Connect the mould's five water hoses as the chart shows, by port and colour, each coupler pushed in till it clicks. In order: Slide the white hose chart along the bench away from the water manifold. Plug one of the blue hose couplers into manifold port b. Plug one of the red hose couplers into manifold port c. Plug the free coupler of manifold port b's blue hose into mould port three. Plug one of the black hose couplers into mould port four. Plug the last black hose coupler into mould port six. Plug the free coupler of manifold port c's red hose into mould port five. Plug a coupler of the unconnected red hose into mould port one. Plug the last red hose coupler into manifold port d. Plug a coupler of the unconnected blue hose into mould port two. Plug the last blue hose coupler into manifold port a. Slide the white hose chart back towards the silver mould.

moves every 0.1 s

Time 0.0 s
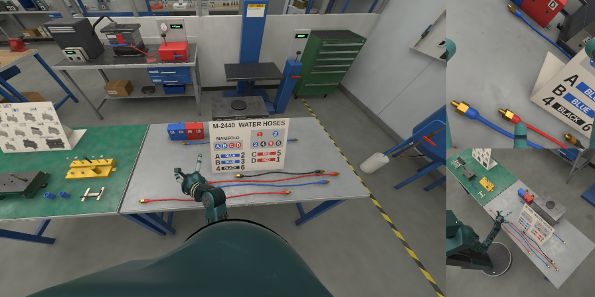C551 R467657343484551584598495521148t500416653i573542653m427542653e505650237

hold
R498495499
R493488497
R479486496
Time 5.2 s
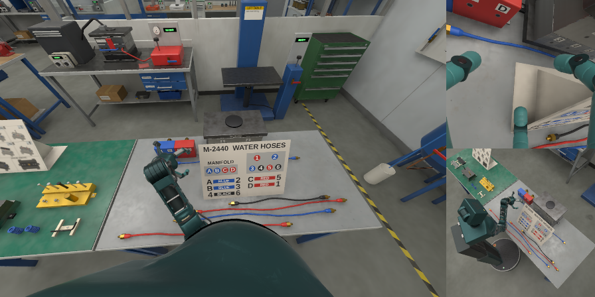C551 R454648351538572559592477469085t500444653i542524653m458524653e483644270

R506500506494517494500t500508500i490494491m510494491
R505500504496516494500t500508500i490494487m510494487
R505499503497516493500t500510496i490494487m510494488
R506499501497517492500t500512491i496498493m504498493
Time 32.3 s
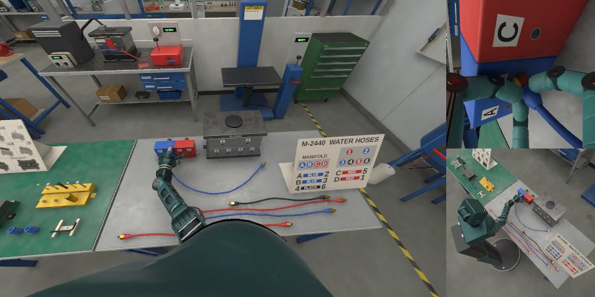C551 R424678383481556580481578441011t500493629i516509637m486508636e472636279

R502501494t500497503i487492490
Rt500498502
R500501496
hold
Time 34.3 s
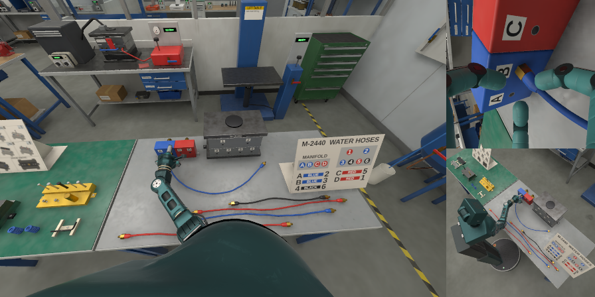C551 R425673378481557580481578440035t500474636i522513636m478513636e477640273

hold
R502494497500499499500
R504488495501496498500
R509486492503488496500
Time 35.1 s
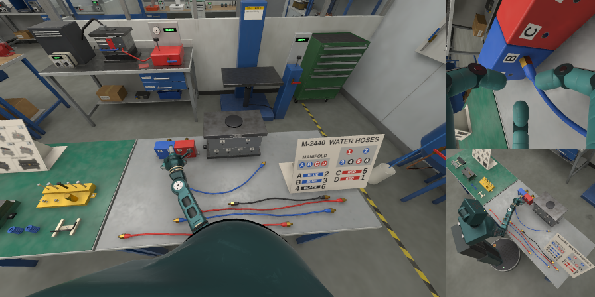C551 R433665370458553574510583446035t500474636i522513636m478513636e492647263

R509497489502488498500
R506497490501491498500
R508500490499492498500
R509501490498492498500
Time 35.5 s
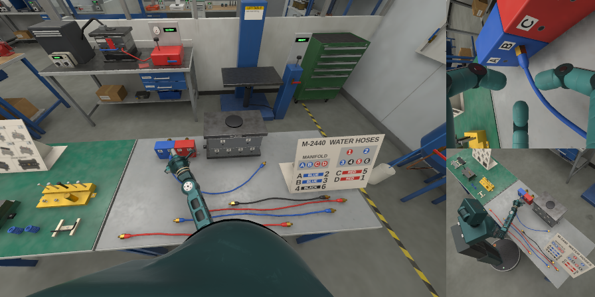C551 R436665365450555567520583448035t500474636i522513636m478513636e497649258

R513500484497488497500
R519501476496483494500
R523502471496481493500
R524500468497480493500
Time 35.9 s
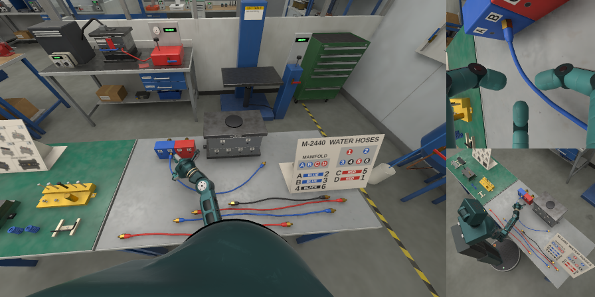C551 R444666354441563551540577451035t500474636i522513636m478513636e501650253

R525499465498479493500
R527499462499479493500
R529499459500480494500
R530500456500481495500
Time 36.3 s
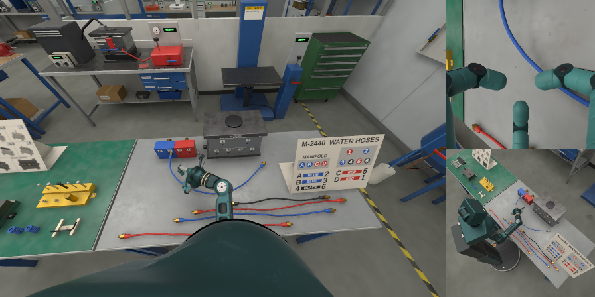C551 R456666336435569532560572465035t500474636i522513636m478513636e503650247

R531503454501481496500
R531506454501481496500
R531510456500481495500
R531515458500481494500
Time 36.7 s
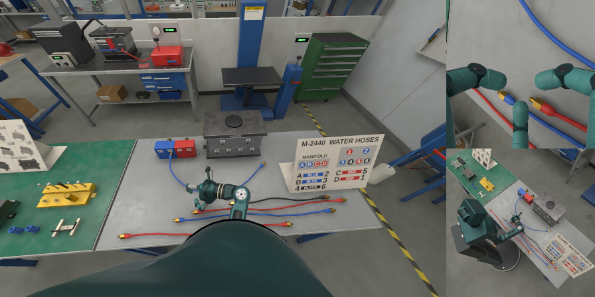C551 R470670316434574515572568485035t500474636i522513636m478513636e503650242

R525520465500482495500
R518523472499485495500
R510520482499490496500
R502515491499494498500
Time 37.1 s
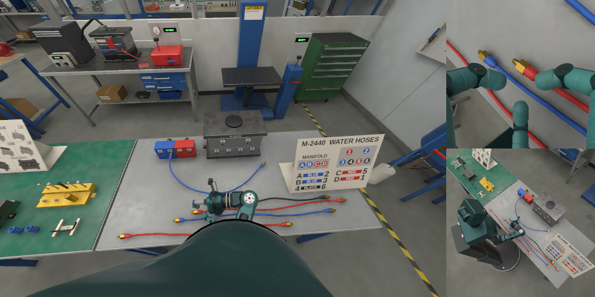C551 R477678305437577503577563498035t500474636i522513636m478513636e502650242

R499508497
hold
R500500500
hold
R500500499499500500500
R498499493494503501500
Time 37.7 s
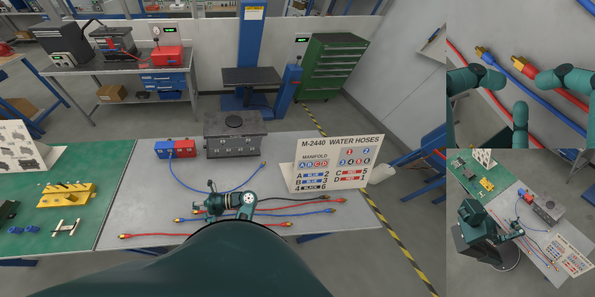C551 R476680304437578501578563498035t500474636i522513636m478513636e503650242

R496497485487508502500
R495502480484511503500
R494510479484511503500
R496515485488507502500
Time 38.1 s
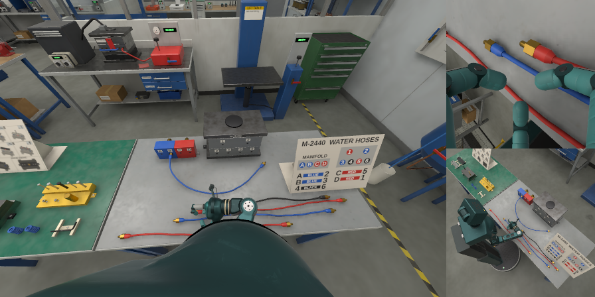C551 R475680297434575494574563478035t500474636i522513636m478513636e499650235

R499516495
R500513500
R500509502
R500504505
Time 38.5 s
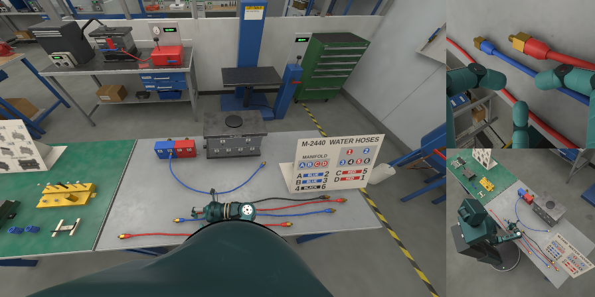C551 R474687295433574491572562470034t500474636i522513636m478513636e499650234

R499501510
R498500514
R499500515
R499500515500501500500
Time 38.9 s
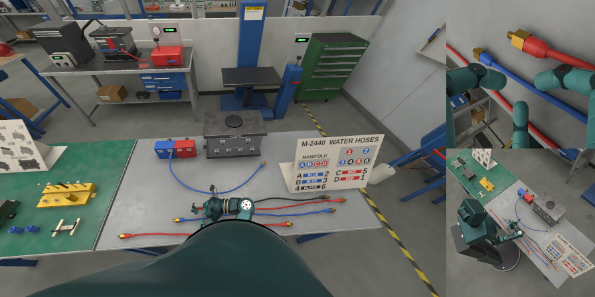C551 R473687300433574492572562470034t500474636i522513636m478513636e501650238

R499500514
R499497509
R499493502
R500488499
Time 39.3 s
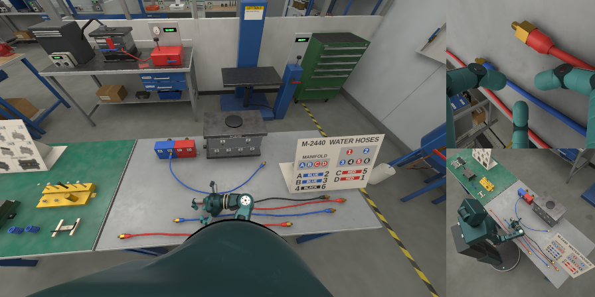C551 R473685304433574492572562469034t500474636i522513636m478513636e502650241

R500484499501499500500
R503484507506496499500
R506487517512493498500
R507495522516491497500
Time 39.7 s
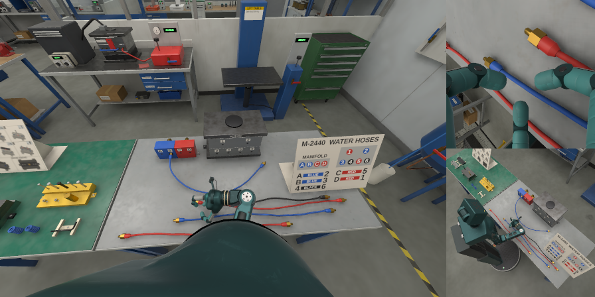C551 R475679307435576495575563479034t500474636i522513636m478513636e504650244

R507503522517491497500
R504504515511494498500
hold
R500501500501500500500
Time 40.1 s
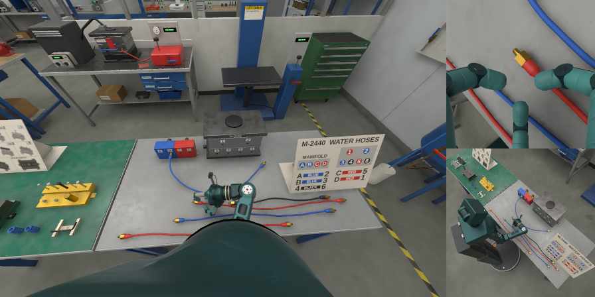C551 R476680313437578502578563497034t500474636i522513636m478513636e505650249

hold
hold
R490509504500503501500
R481518507500506501500
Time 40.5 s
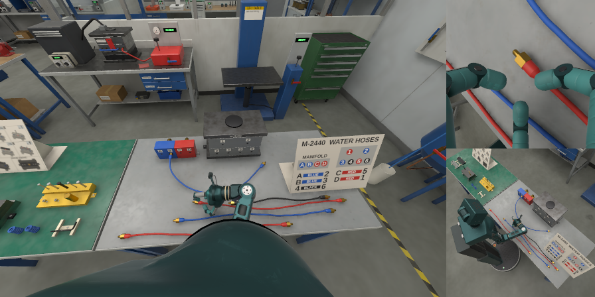C551 R475682314437577504577563495034t500474636i522513636m478513636e505650248

R482520506500506501500
R489517504500504501500
R495512502
R499508501t500502500i498499500m502499500
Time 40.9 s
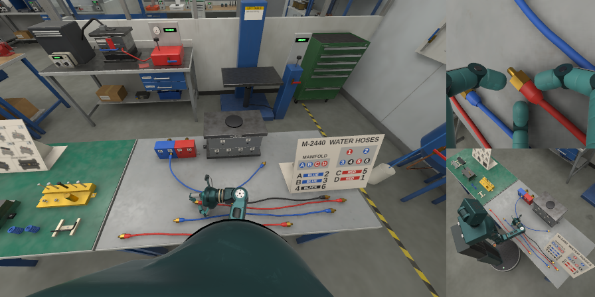C551 R469689316436577507576564491034t500474636i522513636m478513636e504650247

R500505500t500504500i496498500m504498500
R500503499t500504500i496498500m504498500
R499504499t500504500i496498500m504498500
R499504499t500503500i496498500m504498500
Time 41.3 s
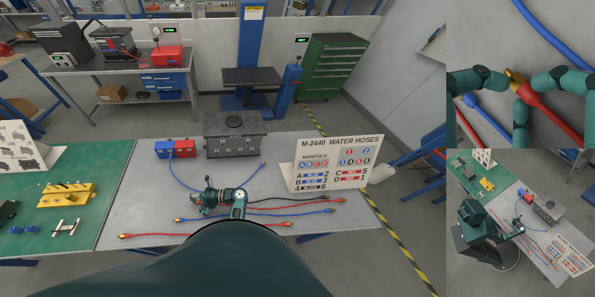C551 R469690317436577508576564491025t500479636i518510636m482510636e504650247

Rt500503500i496498500m504498500
R499504500t500504500i496498500m504498500
Rt500504500i501500500m499500500
Rt500504500
